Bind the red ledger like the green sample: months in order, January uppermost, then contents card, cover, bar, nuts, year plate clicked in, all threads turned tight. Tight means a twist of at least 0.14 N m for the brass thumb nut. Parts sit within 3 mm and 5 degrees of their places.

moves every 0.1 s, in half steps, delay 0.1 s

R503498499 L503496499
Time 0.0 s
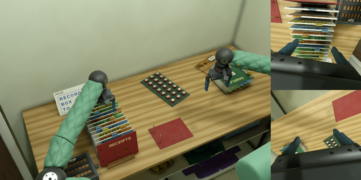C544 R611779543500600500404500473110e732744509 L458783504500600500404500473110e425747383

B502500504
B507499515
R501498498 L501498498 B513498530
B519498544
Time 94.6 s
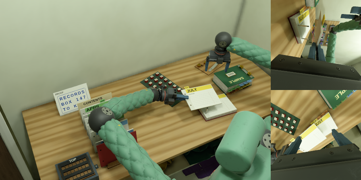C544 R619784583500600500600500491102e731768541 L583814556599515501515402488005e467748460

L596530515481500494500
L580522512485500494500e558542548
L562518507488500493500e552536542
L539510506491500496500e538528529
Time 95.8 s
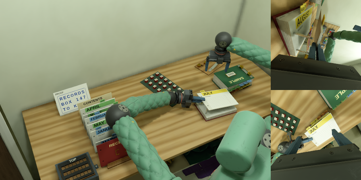C544 R619784583500600500600500491102e731768541 L605821560600510499510401504005e481757471

hold
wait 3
L500494496
hold
hold
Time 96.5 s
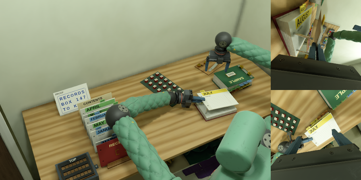C544 R619784583500600500600500491102e731768541 L605821560600509499509401504005e481757471

hold
L501508498
L501520498
L503520499
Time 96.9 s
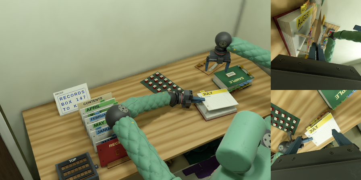C544 R619784583500600500600500491102e731768541 L605823560600509499509401504005e481759471

L503514499
L502512496
L500510496
hold
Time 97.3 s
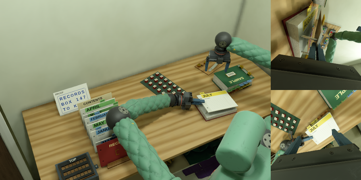C544 R619784583500600500600500491102e731768541 L605827560600509499509401504005e481762472

L501498498
hold
hold
L499506497e514508508
L499516497500500500500e515518511
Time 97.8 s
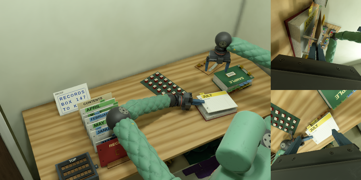C544 R619784583500600500600500491102e731768541 L605828560600509499509401504005e482762472

L500518496e513522510
L500514496500500500518e511524509
L499508497
hold
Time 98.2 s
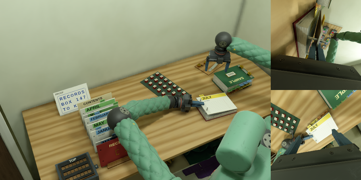C544 R619784583500600500600500491102e731768541 L605832560600510499510401504008e482764472

hold
hold
hold
L479496489
L456492481500500500492
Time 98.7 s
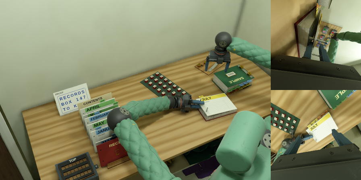C544 R619784583500600500600500491102e731768541 L604832559600510499510401504023e481764472

L440484477502498501500
L440476477504500502500e472480479
L438458478507500503500e470462474
L433440478513500505500e464454467
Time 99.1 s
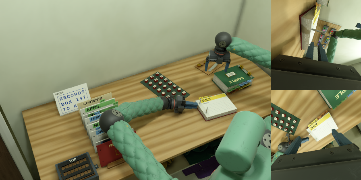C544 R619784583500600500600500491102e731768541 L591827555599511500511401501015e472758465

L423434476517500505500e457452458
L413436474519502506500e457452453
L406438471521500507500e453454447
L404442470521500507500e455458446
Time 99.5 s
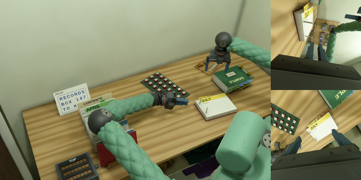C544 R619784583500600500600500491102e731768541 L573814550599515502515402488015e460746453

L404444470521500507500
L403446472521500507500
L401450471521502507500e462470442
L400452470520502509500e465472444
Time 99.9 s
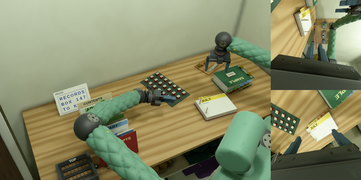C544 R619784583500600500600500491102e731768541 L552803545598520505520406473015e450737438

L402454469520500509500e466476442
L400458468523500508500e467480440
L400458470523500508500e470486444
L395458471523500508500e470492444
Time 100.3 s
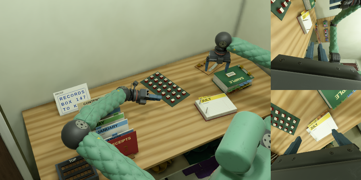C544 R619784583500600500600500491102e731768541 L531795539597525509526413458015e442731422

L393460470523500508500e470496444
L396464469523502508500e473498445
L394466468523500508500e474502448
L396470469521500507500e477506451
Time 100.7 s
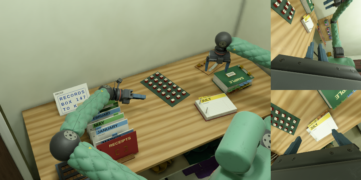C544 R619784583500600500600500491102e731768540 L508788533595528513531423444015e435728407

L393468470523500508500e477508451
L394474468523500508500e479512456
L392476467523500508500e479516456
L390482468525500508500e480522459
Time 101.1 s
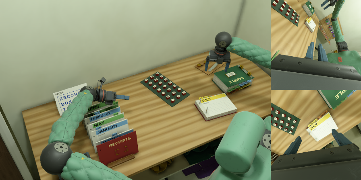C544 R619784583500600500600500491102e731768540 L485782527593531518535435433015e430729394

L391486469524500510500e483522464
L390490468522500509500e483526469
L392496467523500508500e483530473
L392504467525500508500e483536478
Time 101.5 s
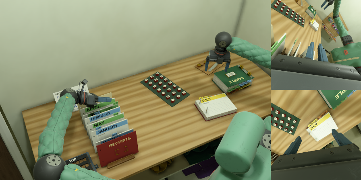C544 R619784583500600500600500491102e731768540 L462781520591533524538449423015e426733384

L390512468525500508500e485540479
L393522470523500508500e487542490
L400538470521500507500e487548495
L405550473521500507500e488550502
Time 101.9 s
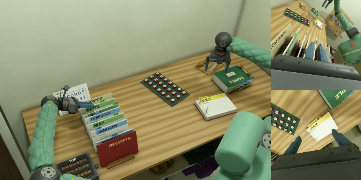C544 R619784583500600500600500491102e731768540 L440786515589534530541466415015e422740378

L417570476519500506500
L432580480515500506500
L452594484509500504500e493562521
L470594489506500502500e495560526
